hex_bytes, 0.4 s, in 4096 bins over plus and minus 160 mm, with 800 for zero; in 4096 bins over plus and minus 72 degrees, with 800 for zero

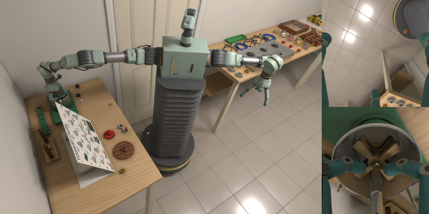R -618 1003 962, 0 100 0, 76 0 -65, 22, tips 0 -24 132, 18 12 132, -10 7 132. L 641 826 898, 0 100 -1, -100 0 -3, 142, tips 0 82 147, 71 -41 147, -71 -41 147. Base. Camera 1113, 5 73 68, 100 -7 0

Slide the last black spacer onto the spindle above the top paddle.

7FA808482800800800CD580080C80080C7F480279C8337FD8018047FE800800800000800800800800800800800800800800800800
